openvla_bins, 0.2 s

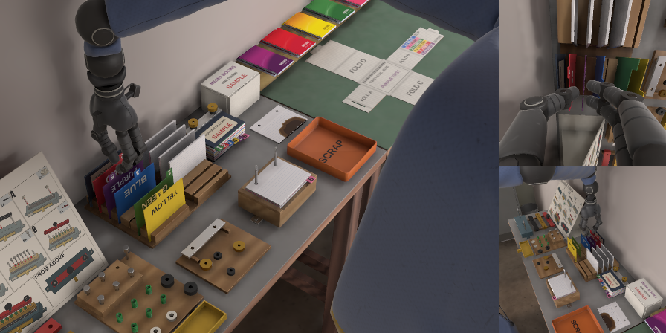R -287 -17 1629, -1 74 67, 80 40 -44, 11, tips 0 -18 177, 15 16 178, -15 16 178. Base. Camera 2028, 0 -74 -67

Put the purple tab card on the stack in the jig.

129 134 134 128 128 128 19 128 128 128 128 128 128 128 128 128 128 128 128
